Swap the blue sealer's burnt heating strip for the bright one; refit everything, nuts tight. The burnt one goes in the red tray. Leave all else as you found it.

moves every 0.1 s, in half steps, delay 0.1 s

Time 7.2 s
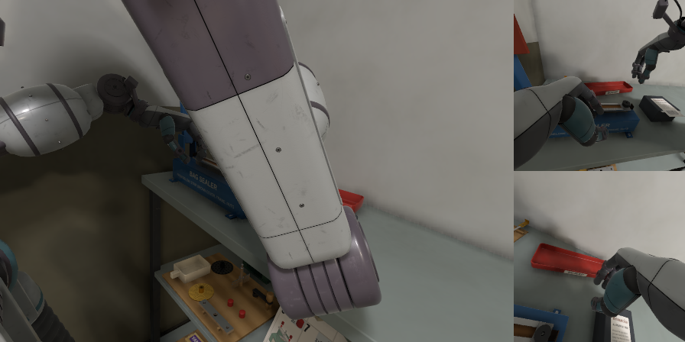C517 R524537433500600500586499551030t522533653i533583654m509584654e518550330 L459548437555573461436508424022t522462652i530421654m506419654e333545361

R398516557498506501500e361530568 L414524485479492508500
R399514559500506500500t500499500e385512560 L418522487482492509500t500502501m500499500
R402514559500506500500e403502553 L439518489486494508500
R403516558502506499500e413498551 L460512493489496506500
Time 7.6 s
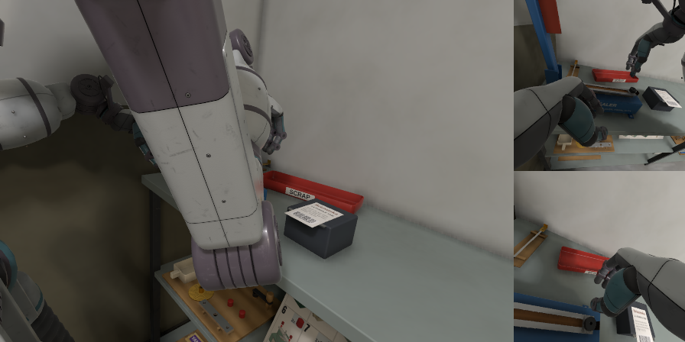C517 R501540446500600500589500546034t521531653i533585655m509585655e493554343 L441553433553571453440492420030t521468653i530417655m506417654e323537353

R405514559502506499500e422492549 L482506496
R403518558500506500500e428488547
R402512559500506500500e433482548
R401516558500506500500e437480545
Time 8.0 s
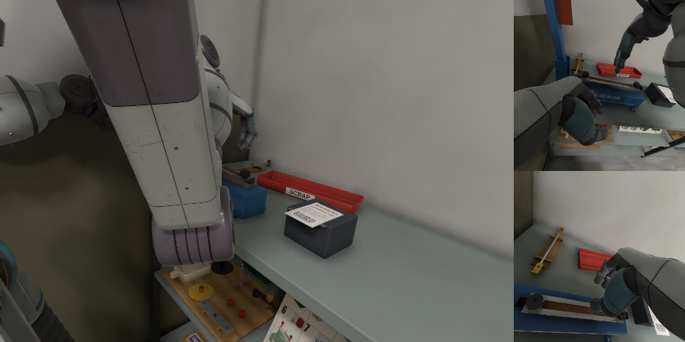C517 R484543457500600500590500543034t521531653i533585655m509585655e478552353 L439554433553570452441490420030t521467653i530417655m506417655e322536352

R407514555500506500500e443478543
R414512552e451478542 L500500500
R435508539503504500500e464482532
R456506525e477488520
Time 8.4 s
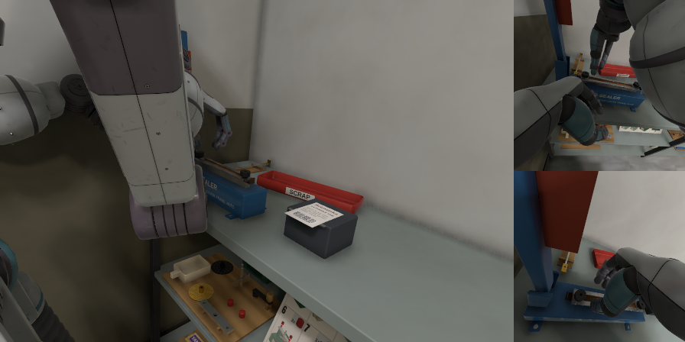C517 R464546468501600499592500539034t521531653i533585655m509585655e468547362 L438554433553570452441489420030t521467653i530417655m506417655e322536352

R480502513501502502500e492492509
Re498498504
hold
hold
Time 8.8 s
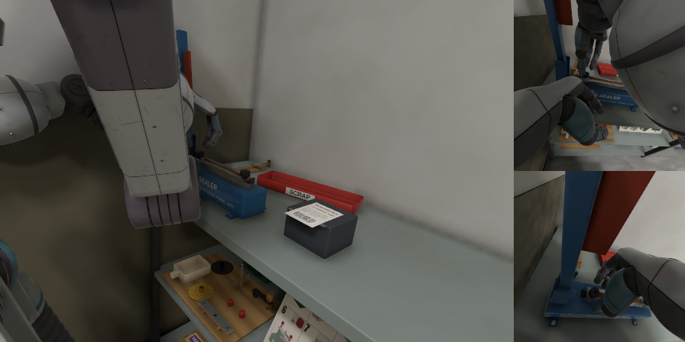C517 R461547470500600500592500538034t521531653i533585655m509585655e467546363 L438554433553570452441489420030t521467653i530417655m506417655e322536352

hold
hold
hold
R504504502e510498500
R506508505e522498503
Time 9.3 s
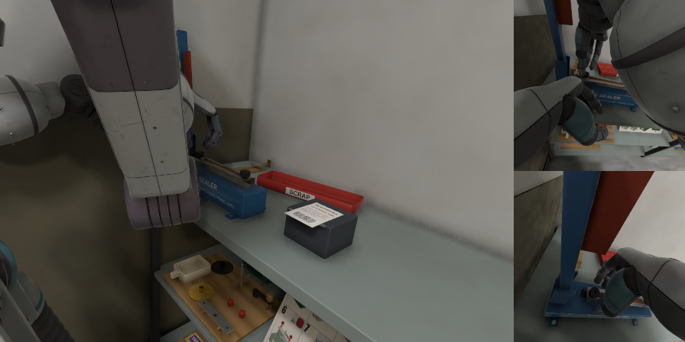C517 R461547470500600500592500538034t521531653i533585655m509585655e467546363 L438554433553570452441489420030t521467653i530417655m506417655e322536352

R505518506e534498502
R504528505e538500501
R502526503e534498499
R500522500e526500498
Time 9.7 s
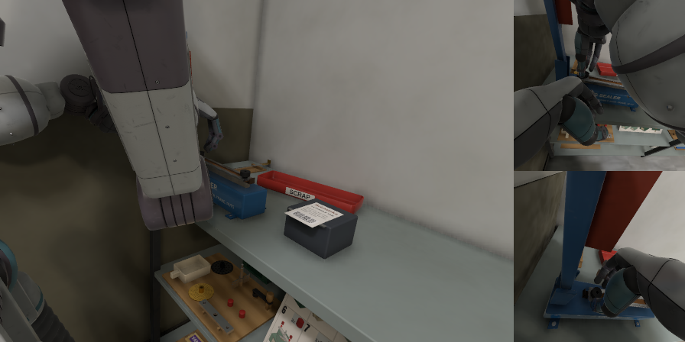C517 R462551471500600500592500538034t521531653i533585655m509585655e474546364 L438554433553570452441489420030t521467653i530417655m506417655e322536352

R500510500e514500499
hold
hold
Rt500502500i500498500m500498500
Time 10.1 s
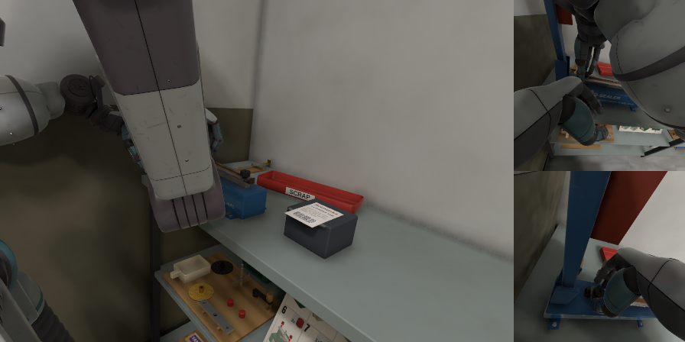C517 R462553471500600500592500538034t521531653i533585655m509585655e476546364 L438554433553570452441489420030t521467653i530417655m506417655e322536352

Rt500506500i500495500m500494500
Ri500492500m500491500
Rt500505500i500495500m500494500
Rt500505500i500495500m500500499
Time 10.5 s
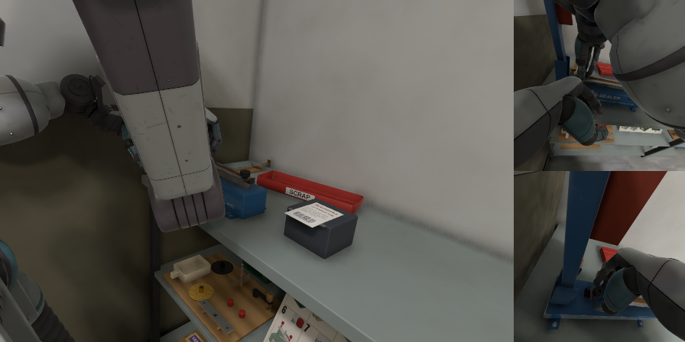C517 R463553471500600500592500538022t521537653i533578655m509580655e476546364 L439554433553570452441489420030t521467653i530417655m506417655e322536352

Rt500504500i500496500
Rt500504499i500498500m500496499
Rt501512496i499495498m500490497
Rt502518494i499491497m500486496
Rt502518494i499491497
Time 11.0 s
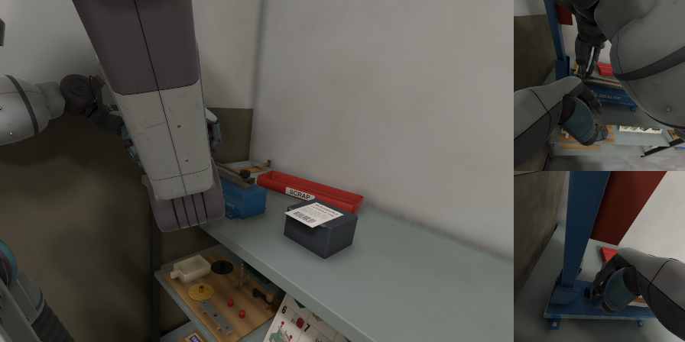C517 R463553471500600500592500538017t522540653i534575654m509579655e476546364 L439554433553570452441489420030t521467653i530417655m506417655e322536352

Rt502519494i499491497
hold
R498500501500496500500
R498500501500472500500t502520493m499487495e566494498
R498500501500448500500t502523492i498490496m499486494e630482497
R500500500500432500500t503525491i498489496m499484493e666466497
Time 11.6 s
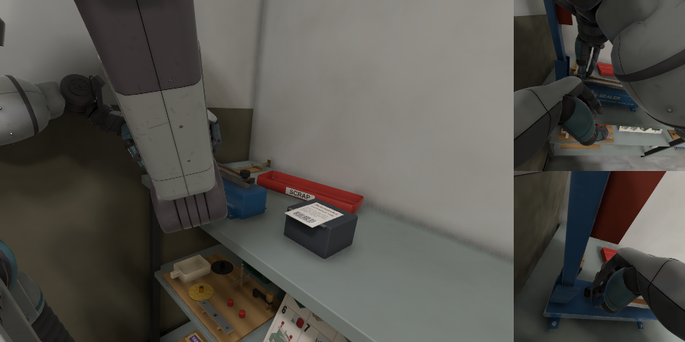C517 R462553471501600500587499549016t522540653i534575654m509579655e488544363 L438554433553570452441490420030t521467653i530417655m506417655e322536352

R500500500500428503500t503526490i498488496m499483493e667450499
R498500501500428503500t503527490e667432502
R501500502500430503500m499484494e658418501
R501500502500430503500e627430492
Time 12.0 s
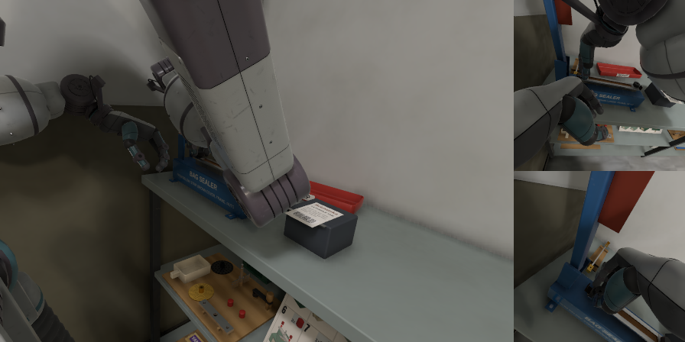C517 R462553471502600500550499587016t522540653i533574654m508577655e521532364 L439554433553570452441490420030t521467653i530417655m506417655e322536352

R501500502498434504500t502521493i499492497m500489495
R498500501499456506500t500508498i500497499m500497498
R500500503501480504500t499500500i500501500m500501500
Rt499500500m500501500
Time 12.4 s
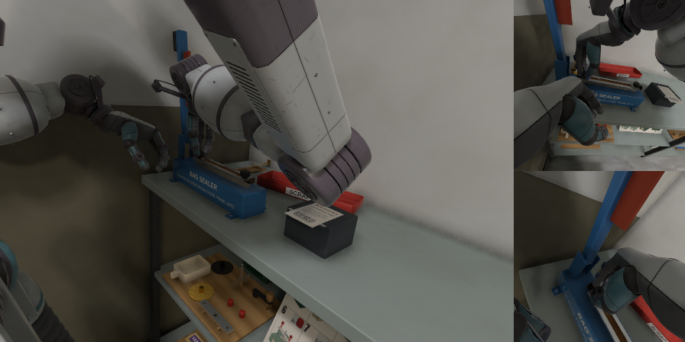C517 R463553471500600500521500598017t522539653i534574654m508578654e532526362 L439554433553570452441489420030t521467653i530417655m506417655e322536352

Rt500500499i500501500m500501500
Rt500500499i500502500m500501500
Rt500499499i500504500m500503500
Rt500495500i500511501m500507500
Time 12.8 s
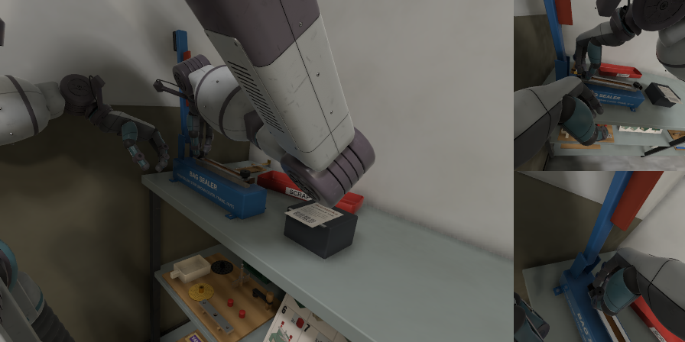C517 R462552471500600500520500598021t522536653i533575653m508580655e532526361 L438554433553570452441489420030t521467653i530417655m506417655e322536352

Rt500493500i500513501m501506500
Rt500495501i500514502m501503500
Ri501513502
Ri501513502
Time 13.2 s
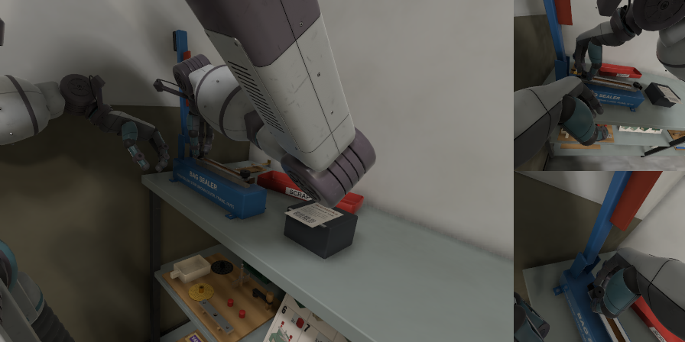C517 R463552471500600500520500598033t521530653i532582653m509585655e532526361 L439554433553570452441489420030t521467653i530417655m506417655e322536352

Rt500501500i502513502
R500500507i502513502
R503498510i502513503
R509496518i503513503
R514496522499504498500i500497500
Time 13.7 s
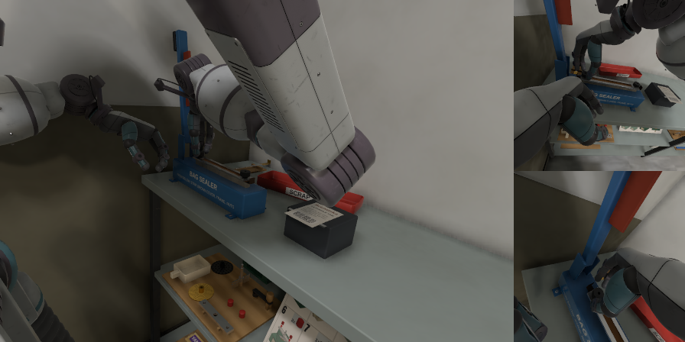C517 R463552473500600500520500598040t521530653i534595656m509585655e532525362 L438554433553570452441489420030t521467653i530417655m506417655e322536352

R523496518500516500500i499491499e497494512
R529498516500530500500e490500510
R530498520500538500500t498509499
R523498528502540499500t499512499
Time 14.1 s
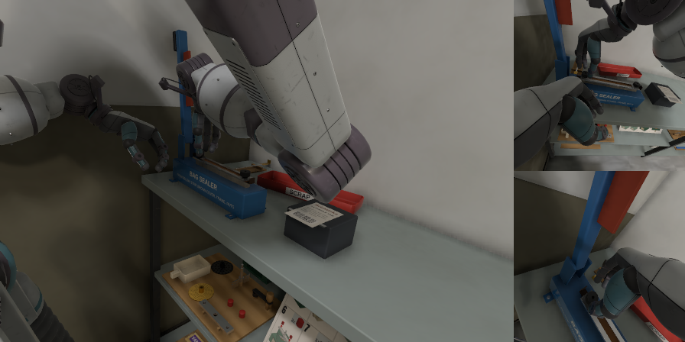C517 R468551475499600500536501593044t520521654i534586655m509585655e530525364 L438554433553570452441490420030t521467653i530417655m506417655e322536352

R512502529502540499500t501515498e472492533
R496504525502542499500t505515498e478476544
R485504516500542497500t509511499e479468548
R476504508502540499500t512506500e475472546
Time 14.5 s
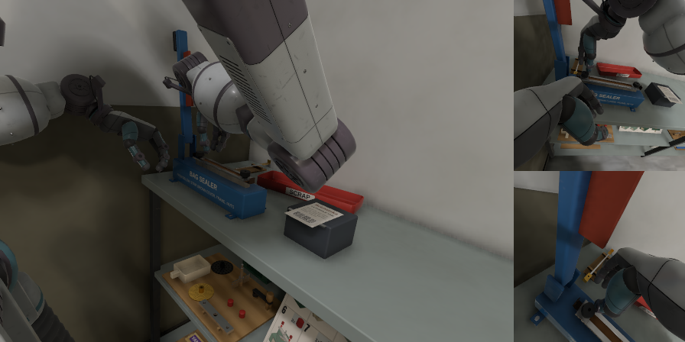C517 R469551480499600500560501580027t516538651i533586655m509585655e526522372 L439554433553570452441489420030t521467653i530417655m506417655e322536352

R474502495502534499500t510500501e479482536
R478500484502526499500t504496501e487488522
R485498476t501493501e498490511
R492500473t498492501e511488502
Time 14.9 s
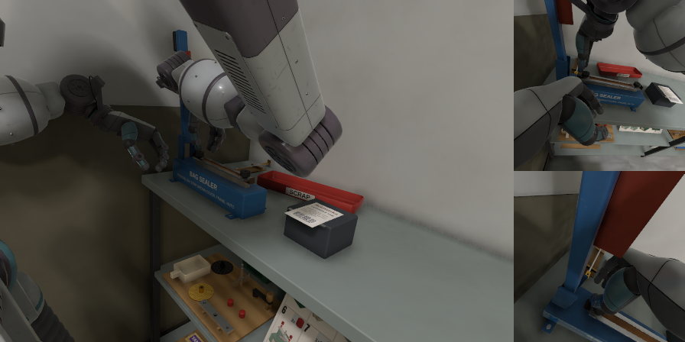C517 R464551478500600501573500568027t526538652i533586655m509585655e523519377 L438554433553570452441489420030t521467653i530417655m506417655e322536352

R504502472t496492501e524486495
R514502475t494491502e531484492
R523502480497500500500t492492501e535480494
R532504489t491495501e535478494
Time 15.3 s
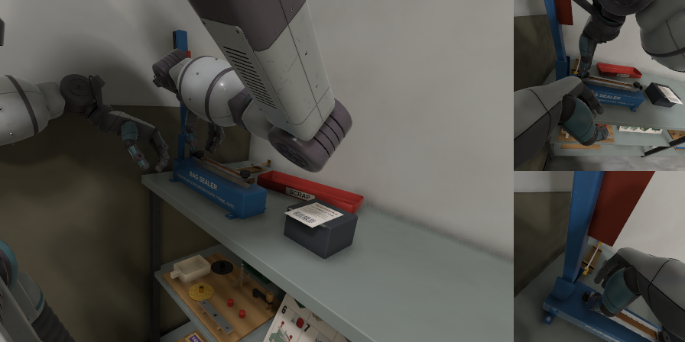C517 R465550473500600501573500568037t527529654i533586655m509585655e528515376 L438554433553570452441489420030t521467653i530417655m506417655e322536352

R534506502t490498500e532474499
R531506514t492503499e527472502
R522506523t495506499e517470512
R512504529t500509499e509470518
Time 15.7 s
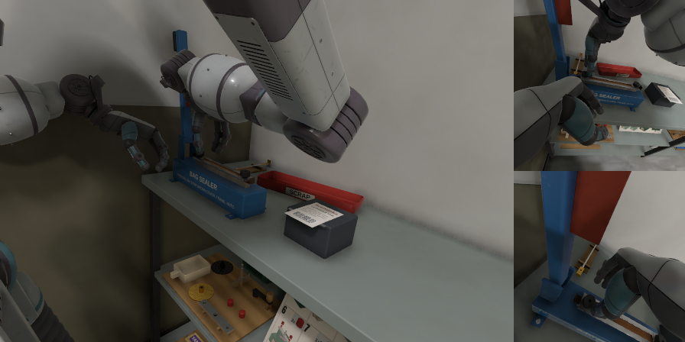C517 R471551475500600499574501568043t513523653i533586655m509585655e533510377 L439554433553570452441489420030t521467653i530417655m506417655e322536352

R499504531t504511499e500470523
R486502528t509511500e492472526
R477504520t513509500e489476526
R468502511t516505501e487482522
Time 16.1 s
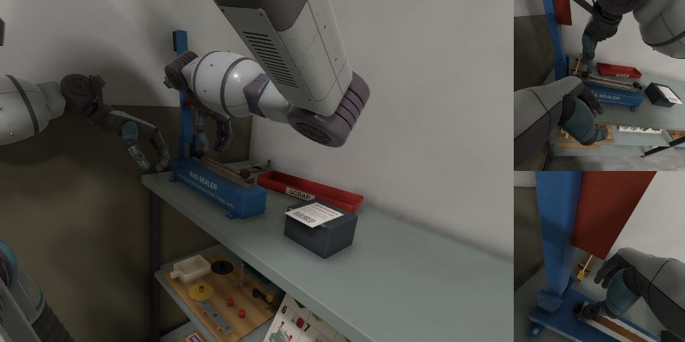C517 R470550479500600499573500568028t511537651i533586655m509585655e533504381 L439554433553570452441489420030t521467653i530417655m506417655e322536352

R464504499t516498502e486494515
R470502487t510494502e489502506
R482502476t506491502e499508496
R493502470t502489502
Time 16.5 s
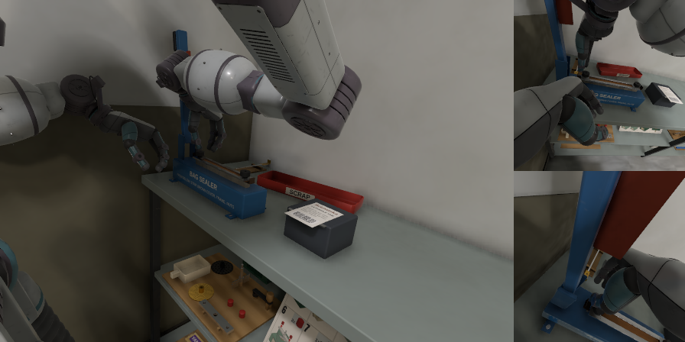C517 R464551477500600500573500568028t528537653i533586655m509585655e531503383 L438554433553570452441489420030t521467653i530417655m506417655e322536352

R507502472t497492501
R516502478t494493501
R525502486t491495501
R531504494t490498500
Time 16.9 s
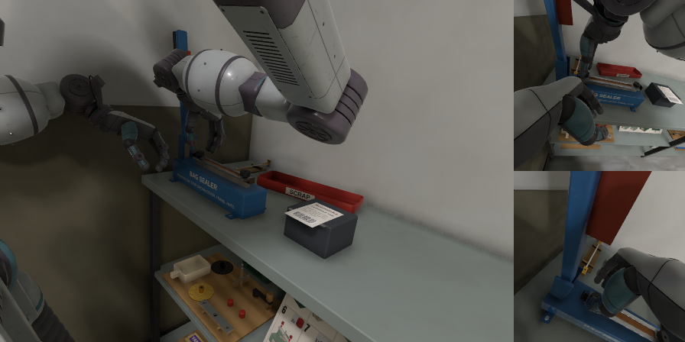C517 R466550473500600500574500568040t529525654i533586655m509585655e534505380 L438554433553570452441490420030t521467653i530417655m506417655e322536352

R532504506t490503499
R530504517t492507499
R520502527t496511499e502488506
R508502531t501513499e495488514
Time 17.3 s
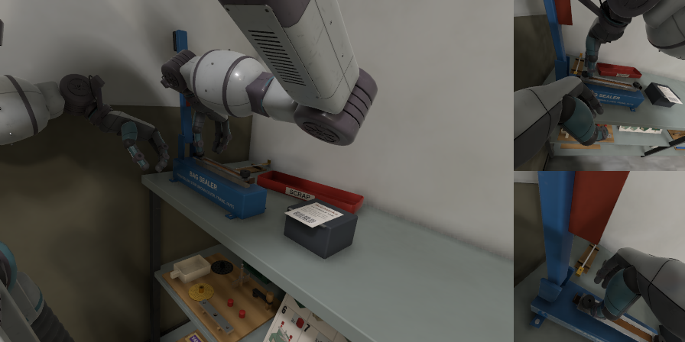C517 R472550475500600499573501568041t513524653i533586655m509585655e537504379 L439554433553570452441490420030t521467653i530417655m506417655e322536352

R501502524t505513499
Rt509510499
Rt511506500
Rt512503500
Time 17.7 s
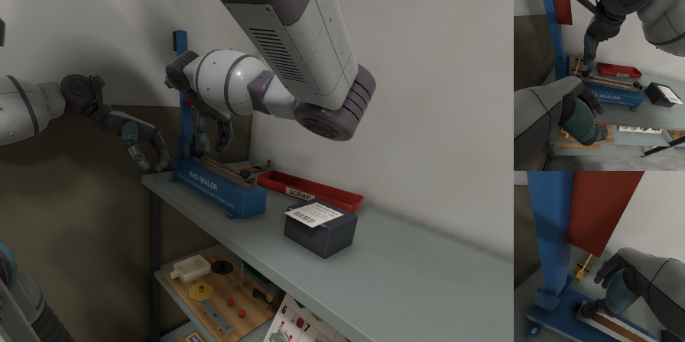C517 R472550477500600499573500568029t515536652i533586655m509585655e536502380 L439554433553570452441489420030t521467653i530417655m506417655e322536352

Rt511499501
Rt509496501
Rt506494502
Rt504492502
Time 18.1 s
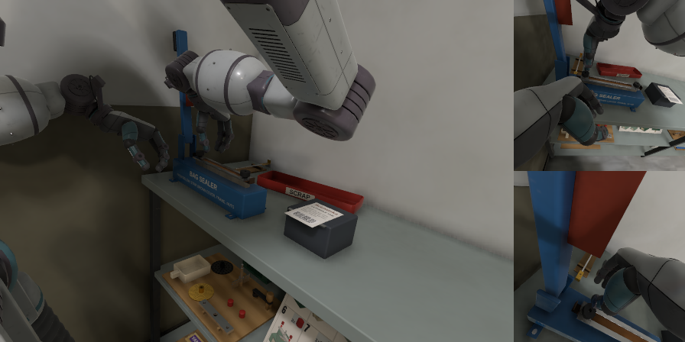C517 R472550477500600500573500568027t525538652i533586655m509585655e536502380 L439554433553570452441489420030t521467653i530417655m506417655e322536352

Rt501491502
Rt500490502
R496502501t499489502
R488502507t498488502
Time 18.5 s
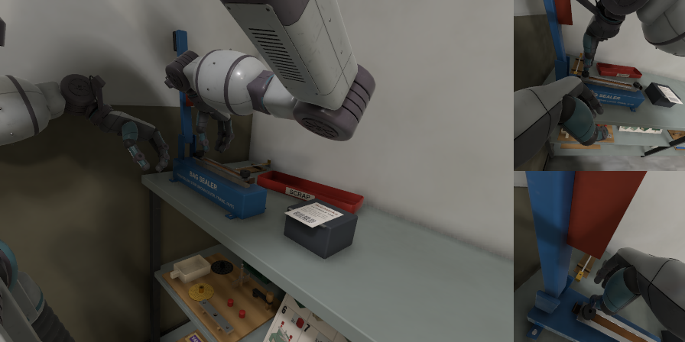C517 R472550478500600500574500568029t526537653i533586655m509585655e536502380 L439554433553570452441489420030t521467653i530417655m506417655e322536352

R480502513t497487501
R470502510t497487501
R466502501t499486501
R467504490t499485502
